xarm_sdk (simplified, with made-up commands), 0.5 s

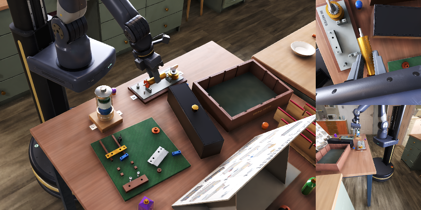R 461 -10 961, 25 19 -95, 92 -36 17, 23. Base. Camera 885 -810 1745, -31 62 -72, 87 50 5
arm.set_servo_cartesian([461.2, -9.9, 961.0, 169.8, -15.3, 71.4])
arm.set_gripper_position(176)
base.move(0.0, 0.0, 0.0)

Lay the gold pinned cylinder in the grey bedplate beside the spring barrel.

arm.set_servo_cartesian([441.7, 54.0, 908.6, 179.8, -15.1, 69.9])
arm.set_gripper_position(0)
base.move(-0.2, -0.1, 0.0)
